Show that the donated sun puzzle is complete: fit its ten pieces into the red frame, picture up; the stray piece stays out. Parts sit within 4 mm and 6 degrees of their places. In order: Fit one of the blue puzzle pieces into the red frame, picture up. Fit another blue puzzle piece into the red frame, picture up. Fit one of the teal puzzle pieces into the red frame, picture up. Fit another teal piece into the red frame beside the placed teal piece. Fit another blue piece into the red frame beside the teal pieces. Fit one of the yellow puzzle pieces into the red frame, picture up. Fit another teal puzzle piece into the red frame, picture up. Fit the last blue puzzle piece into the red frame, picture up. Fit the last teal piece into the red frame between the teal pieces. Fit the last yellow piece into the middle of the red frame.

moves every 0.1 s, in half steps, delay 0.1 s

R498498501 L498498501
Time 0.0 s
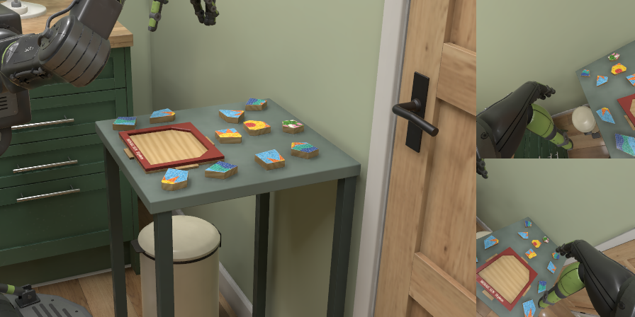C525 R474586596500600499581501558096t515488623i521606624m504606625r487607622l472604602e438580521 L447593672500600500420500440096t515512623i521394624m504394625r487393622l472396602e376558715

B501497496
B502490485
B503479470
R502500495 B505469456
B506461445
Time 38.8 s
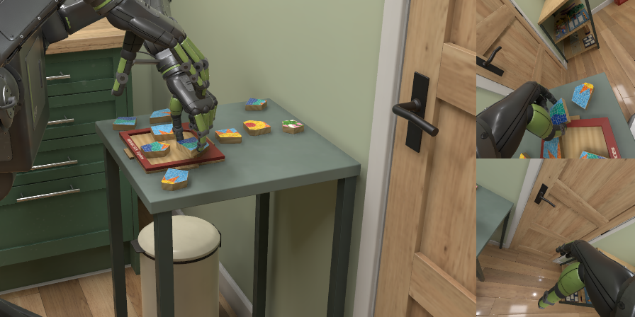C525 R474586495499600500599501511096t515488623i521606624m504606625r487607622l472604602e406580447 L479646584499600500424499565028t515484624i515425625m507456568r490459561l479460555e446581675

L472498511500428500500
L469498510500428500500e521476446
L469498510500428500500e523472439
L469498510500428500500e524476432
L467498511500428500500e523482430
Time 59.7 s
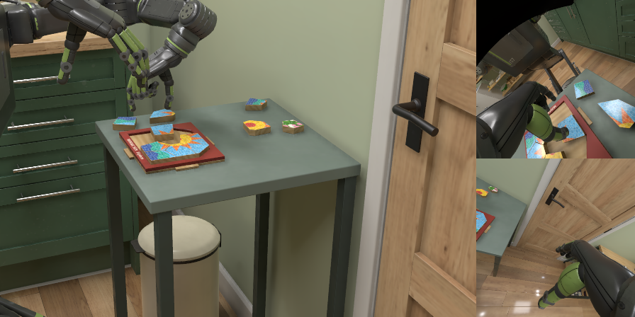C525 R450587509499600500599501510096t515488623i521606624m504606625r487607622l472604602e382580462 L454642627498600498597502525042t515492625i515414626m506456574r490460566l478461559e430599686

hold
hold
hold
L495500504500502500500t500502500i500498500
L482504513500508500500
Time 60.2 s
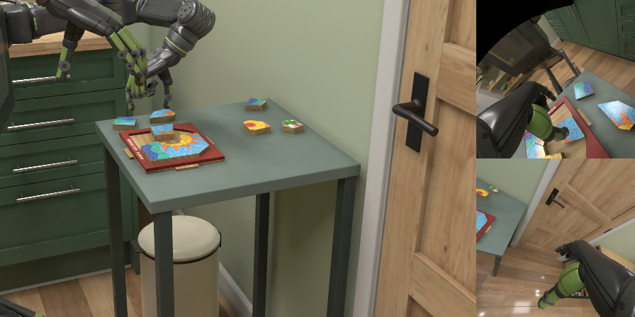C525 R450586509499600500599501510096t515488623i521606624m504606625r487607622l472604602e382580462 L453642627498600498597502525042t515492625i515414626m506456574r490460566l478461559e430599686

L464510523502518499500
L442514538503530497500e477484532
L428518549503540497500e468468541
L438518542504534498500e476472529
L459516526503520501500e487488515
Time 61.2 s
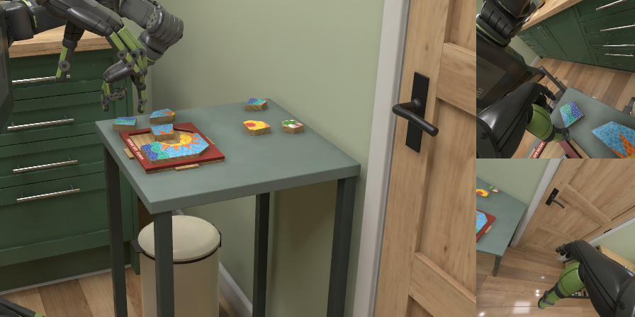C525 R450586509499600500599501510096t515488623i521606624m504606625r487607622l472604602e382580462 L437648638499600501600501494044t515494625i515412626m506456574r490460566l478461559e423595695

L499522518501498502500
L498540529t500496500i500503500
L498540525499500503500t500497500i500503500
L499528512t500497500i500503500
L498516501t500497500i500504500
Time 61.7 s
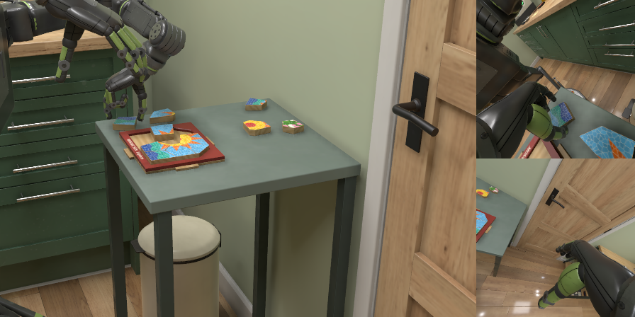C525 R450586509499600499599501510096t515488623i521606624m504606625r487607622l472604602e382580462 L437655643497600501600503495037t515489625i515416626m506456574r490460566l478461559e421599698

L499506498t500497500i500504500
L498502501t500497500i500504500
Lt500497500i500505500
Lt500496500i500505500
Lt500496500i500506500
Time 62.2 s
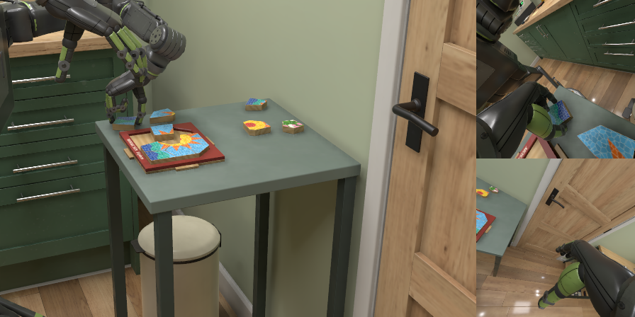C525 R450586509499600500599501510096t515488623i521606624m504606625r487607622l472604602e382580462 L437657643498600501600502494030t515485625i515423626m506456574r490460566l478461559e422600697

Lt500500499i500502500
Lt500496499i500506499m500500499r500500499l501500499
Lm500500497r500500497l501499497
L498496501t501493500i501506499
L498482501m500500497r500500497l500500497
L500466500500498500500t500494500m500500497r500500497l500500498e499476498
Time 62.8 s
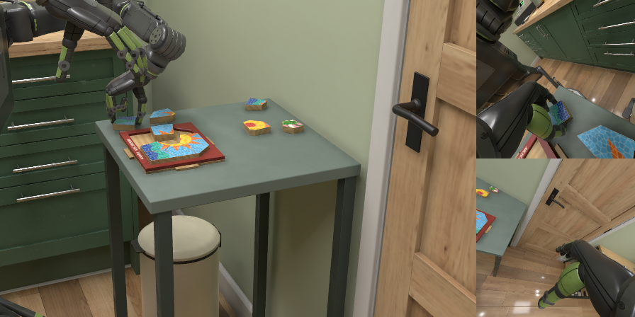C525 R450586509499600500599501510096t515488623i521606624m504606625r487607622l472604602e382580462 L437657643498600501600502495028t515484624i515426626m507456572r490460563l479460557e422600697

L501458497500488500500m500500497r500499498l500499498
L503458492502476499500
L507466486502458499500
L510478480500442500500
L513490476499432498500e481494520
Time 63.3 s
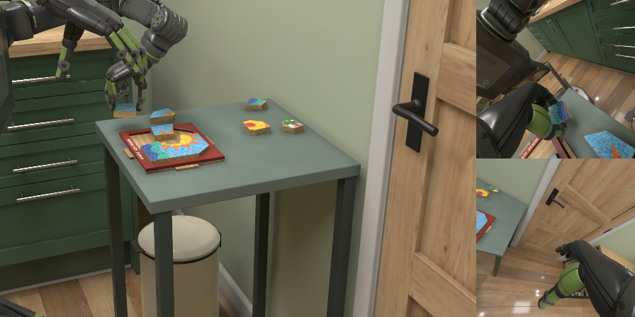C525 R450586509499600500599501510096t515488623i521606624m504606625r487607622l472604602e382580462 L438647640498600501599502513028t515484625i515426626m507456568r490459561l478459554e420595698

L512496474499430498500e479494521
L511498475499432498500e479500521
L511500475500432500500e474500525
L512498474502430499500e475496522
L512498474501430497500e474494521
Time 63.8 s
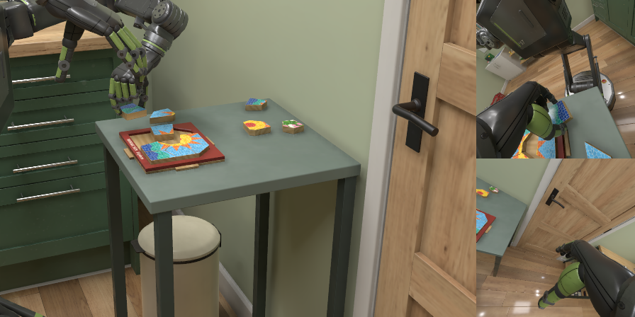C525 R450586509499600500599501510096t515488623i521606624m504606625r487607622l472604602e382580462 L442646633498600501572501570028t515484625i515426626m507456568r490459561l478459554e415594704

L512498474499432498500e472494521
L511498475499432498500e473490519
L511498475499430498500e474484516
L512498474499430498500e477478513
L512500474499434498500e485474505
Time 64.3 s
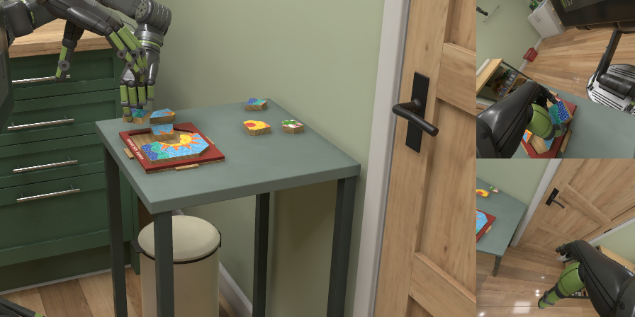C525 R450586509499600499599501510096t515488623i521606624m504606625r487607622l472604602e382580462 L446646626499600501515499599028t515484625i515426626m507456568r490459561l478459554e408591709

L511504475500440500500e493472499
L508508483498456501500e497476497
L504512489497472499500e500486496
hold
L498502501500496500500
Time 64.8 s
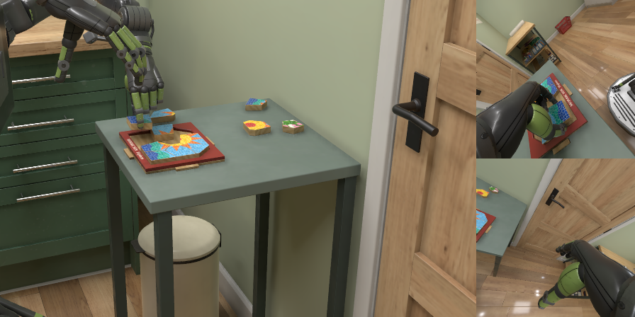C525 R450586509499600500599501510096t515488623i521606624m504606625r487607622l472604602e382580462 L448648620499600500469500595028t515484625i516426626m507456568r490459561l478459554e406585709

L499500503t502494499i500505499m500500499r500499499
hold
hold
hold
L499506503500502496500t499495499
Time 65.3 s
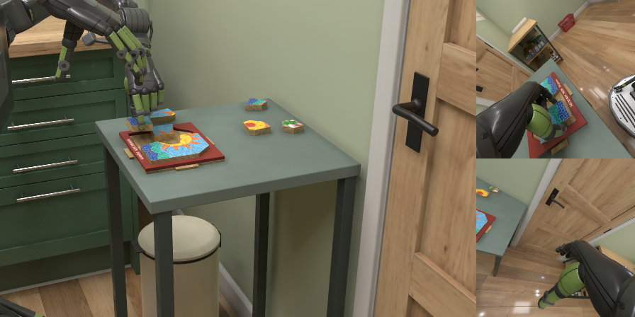C525 R450586509499600500599501510096t515488623i521606624m504606625r487607622l472604602e382580462 L448649620499600500467500594027t516484624i515425625m507456567r490458560l478459554e406585709

L499514503499504494500
L499516503499504494500
L501514502
L503510501500500500500
L503508501
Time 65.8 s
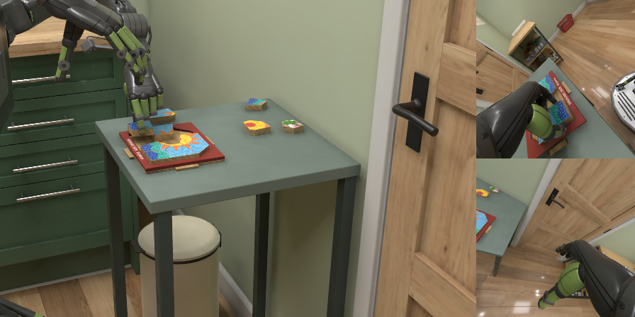C525 R450586509499600499599501510096t515488623i521606624m504606625r487607622l472604602e382580462 L449652621503600500469501595028t515484624i515425625m507456567r490458560l478459554e406587709

L501506502
L501506502
L499506503
L497506503
L497506503
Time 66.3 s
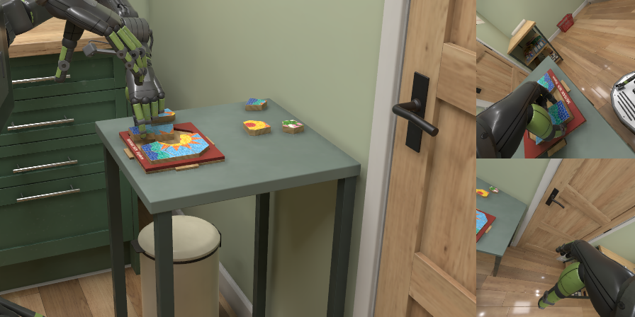C525 R450586509499600500599501510096t515488623i521606624m504606625r487607622l472604602e382580462 L449654621503600500469501595028t515484624i515425625m507456567r490458560l478459554e407588709

hold
hold
Lt500497500i500503500
L496500502t501500500i500501500
L495498503t500502500i500498500
L495496504t500505500i500496500
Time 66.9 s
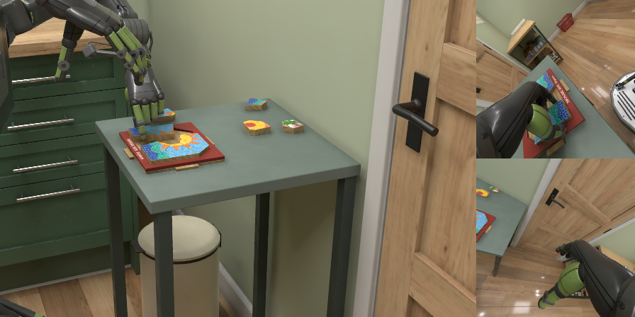C525 R450586509499600500599501510096t515488623i521606624m504606625r487607622l472604602e382580462 L449655621503600500469501595028t515484624i515425626m507456567r490458560l478459554e407588709

L499490503t500511500i500488500m500500502r500501502l500500501
L503480501500498500500t500512501i500486500m500500504r500502503l500501503
L507464510500490500500m500500505r500502503l501501504
L508454527500478500500t500503500i500496500m500500504r500501503l501501503
L512460550498460501500m500500503e452478524
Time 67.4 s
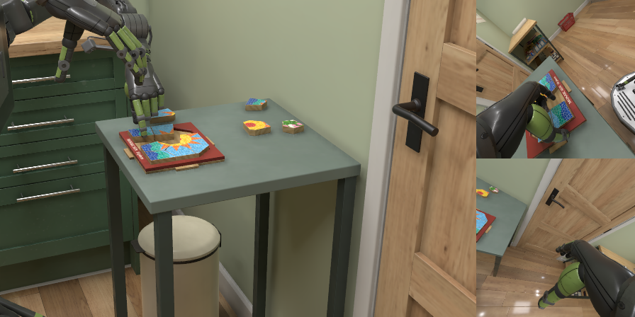C525 R450586509499600500599501510096t515488623i521606624m504606625r487607622l472604602e382580462 L449651622502600500466501594049t515497625i515410626m507456571r490460563l478460557e405587710

L515472566498444501500r500500502l500500501
L519486575498438501500l500500501
L520496577499436503500
L520498577499434503500
L519500575501434502500
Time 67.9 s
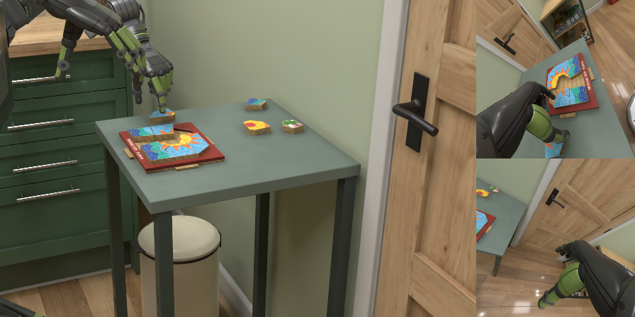C525 R450586509499600499599501510096t515488623i521606624m504606625r487607622l472604602e382580462 L454644639501600499425501567049t515497624i515409626m507456574r490460565l479461559e391585717

L520504572501438502500e474504510
L519508566501444502500e485502505
L514512549501458502500e493504503
L507516530500474500500
L504510514500488500500
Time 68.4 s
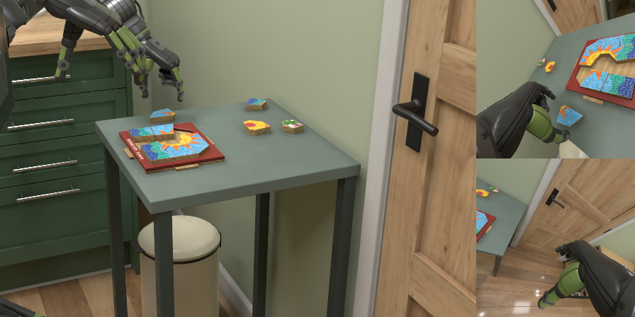C525 R450586509499600499599501510096t515488623i521606624m504606625r487607622l472604602e382580462 L458646656500600500402500520049t515497624i515409626m507456574r490460565l479461559e385587720

hold
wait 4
L500500500
hold
hold
hold
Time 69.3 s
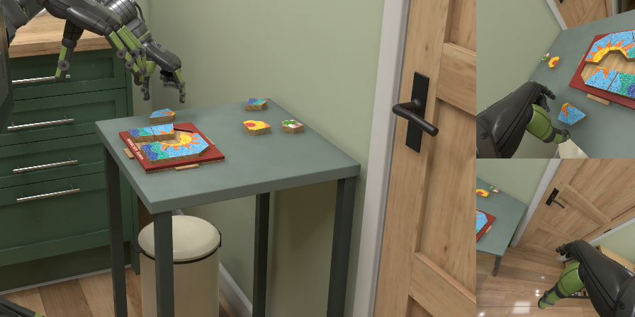C525 R450586509499600499599501510096t515488623i521606624m504606625r487607622l472604602e382580462 L459648658500600500401500515049t515497624i515409626m507456574r490460565l479461559e385587720

L498520486t500495500i500503500
L498540472501500497500
L499540478t500495500i500503500
L498528492t500495500i500503500
L498516501i500503500
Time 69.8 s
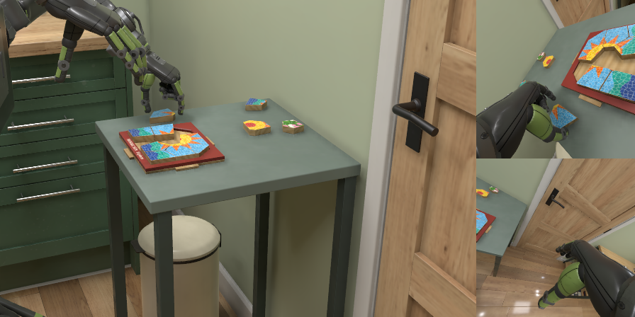C525 R450586509499600499599501510096t515488623i521606624m504606625r487607622l472604602e382580462 L459655654501600500401501515042t515492624i515412626m507456574r490460565l479461559e389588719

L499508503t500496500i500503500
Lt500496500i500504500
hold
Lt500497500i500504500
Lt500497500i500504500
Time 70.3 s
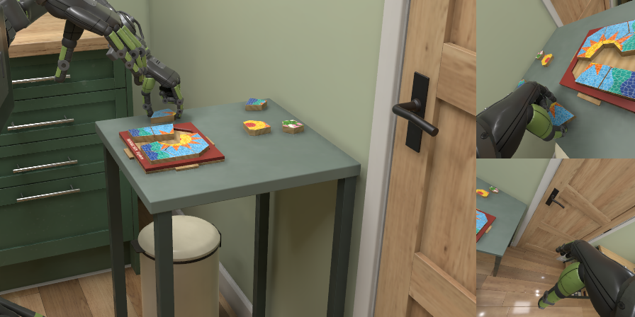C525 R450586509499600499599501510096t515488623i521606624m504606625r487607622l472604602e382580462 L459657654501600500401501515034t515486624i515418626m507456574r490460565l479461559e390589719

Lt500497500i500505500
Lt500501500i500501500
Lt501496500i501504500m500500499r500499499l500500499
L498496501m500500497r500499498l500500497
L498484501t500494499i500505499r500500497
L500468500499502498500i500505499m500500497r500500497l501499497
L504458494499512498500m500500497r500500497
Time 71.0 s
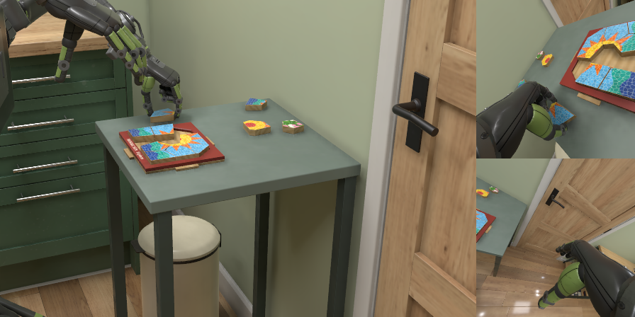C525 R450586509499600499599501510096t515488623i521606624m504606625r487607622l472604602e382580462 L459655654501600500401501515031t515485624i515421626m507456571r490460563l478461557e390589719

L505458487500526500500m500500497r500499498l500499498e496478495
L511468475501544502500
L515482466501562502500
L517492461500570500500
L517496461500572500500
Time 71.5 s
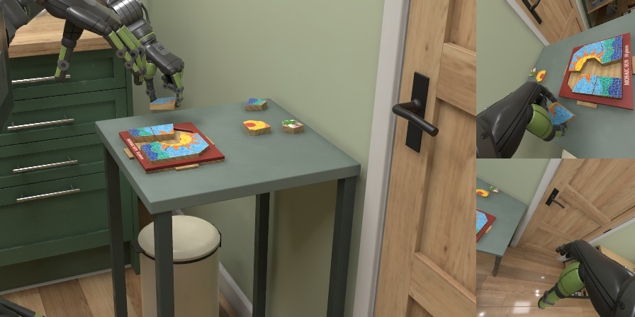C525 R450586509499600499599501510096t515488623i521606624m504606625r487607622l472604602e382580462 L461647649500600500411500545031t515485624i515421625m507456568r490459560l478459554e390585718

L517498461500574500500
L517498461500574500500
L517498461500574500500
L517498461500574500500e567518460
L517498461500574500500e570518452
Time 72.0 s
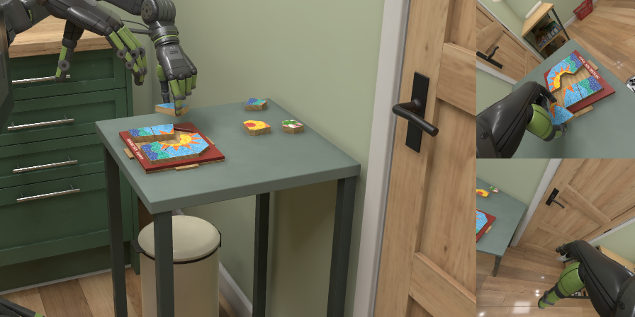C525 R450586509499600499599501510096t515488623i521606624m504606625r487607622l472604602e382580462 L466646638500600501458499591031t515485624i515421625m507456568r490459560l478459554e403588711

L517498461500572500500e570518446
L516502462500570500500e567520440
L514504467500564500500e562518438
L509508476500546500500e545514450
L505512487499528498500e524510471
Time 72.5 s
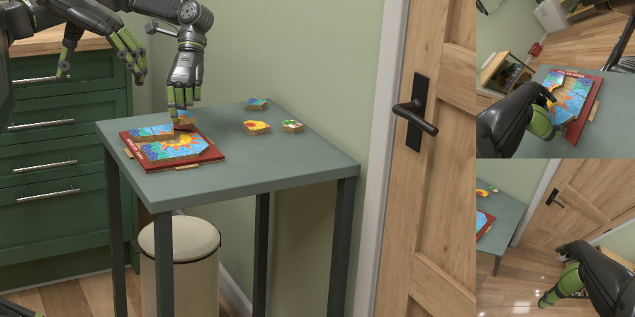C525 R450586509499600499599501510096t515488623i521606624m504606625r487607622l472604602e382580462 L471647628499600501522499597031t515485624i515421625m507456568r490459560l478459554e422593696

L500510496499514498500
L498502501500504500500
hold
hold
hold
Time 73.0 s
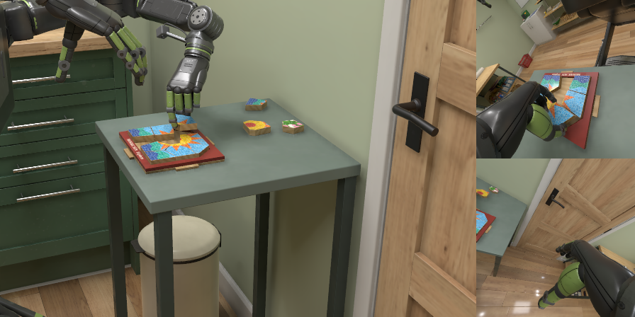C525 R450586509499600499599501510096t515488623i521606624m504606625r487607622l472604602e382580462 L472649625499600501535500594031t515485624i515421625m507456568r490459560l478459554e425595692

hold
L497496503
hold
hold
L499498503
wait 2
L497504503497502497500
L498512505495504494500
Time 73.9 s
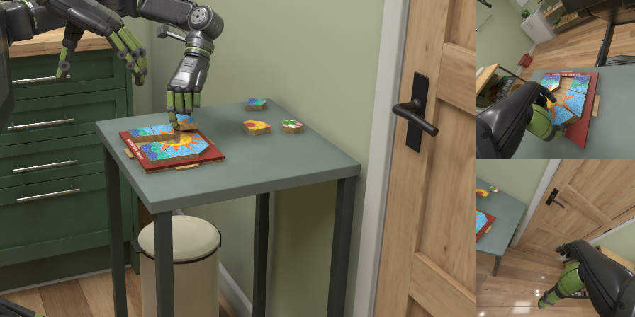C525 R450586509499600500599501510096t515488623i521606624m504606625r487607622l472604602e382580462 L472649626499600501535499594031t515485624i515421625m507456568r490459560l478459554e425595692

L498516505
L496514502
L496510500
L495506498
L496506500
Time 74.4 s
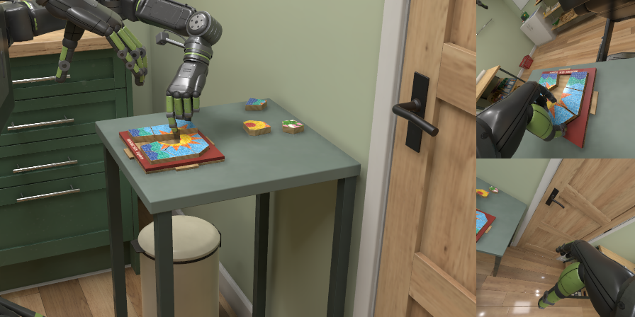C525 R450586509499600500599501510096t515488623i521606624m504606625r487607622l472604602e382580462 L472653626502600499537501593031t515485624i515421625m507456568r490459560l478459554e424597694

L496506502
L499506503
L499506503
L499506503
L498504501
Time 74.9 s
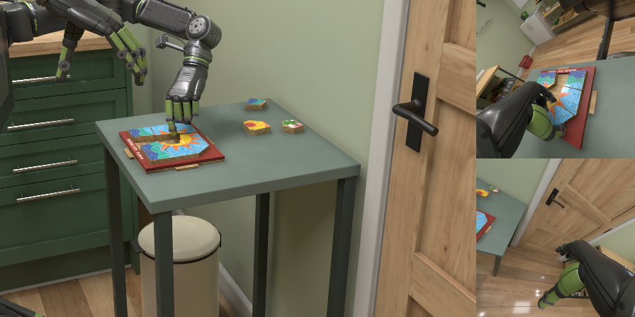C525 R450586509499600500599501510096t515488623i521606624m504606625r487607622l472604602e382580462 L471655626502600499536500593031t515485624i515421625m507456568r490459560l478459554e424598694

L498504501
hold
hold
L499502503t500497500i500503500
L500502504t500501500i500501500
L501500506t500502500i500498500
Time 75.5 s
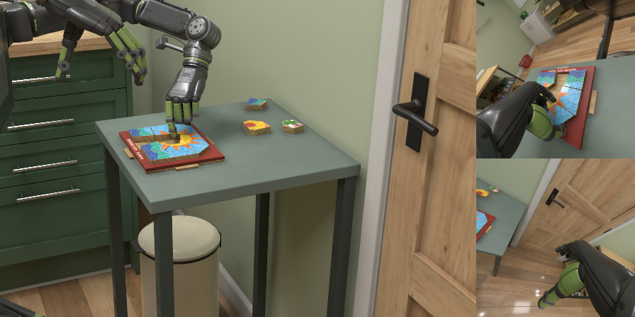C525 R450586509499600500599501510096t515488623i521606624m504606625r487607622l472604602e382580462 L471655626502600499536500593031t515485624i515421625m507456568r490459560l478459554e425598694

L501498506t500505500i500496500
L499490503t500508500i500494500m500500502r500500501l500500501
L498480501497498499500t500508500i500495500m500500504r500500502l500501503
L508464512498488501500t500504500i500498500m500500505l501502503e489478509
L521454532500472500500t500500501r500500502l501501503
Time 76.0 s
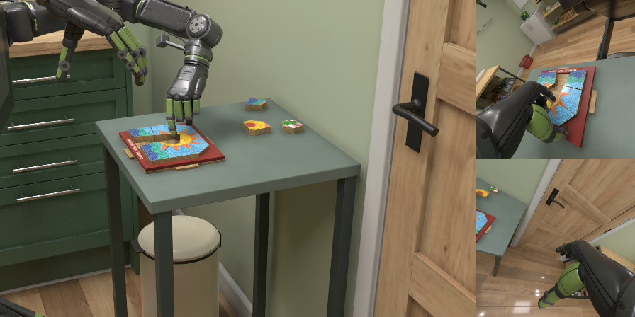C525 R450586509499600499599501510096t515488623i521606624m504606625r487607622l472604602e382580462 L472653626502600498536501593041t515492624i515414625m507457570r490459561l478460556e424598694

L545456559500452500500i500501500m500500502r500500502
L562468582499434503500t500499500r500500502l500500502
L571482593499424503500m500500501r500500502e471486529
L572494594501422502500e475486522
L573498592501422502500r500501501e481488515
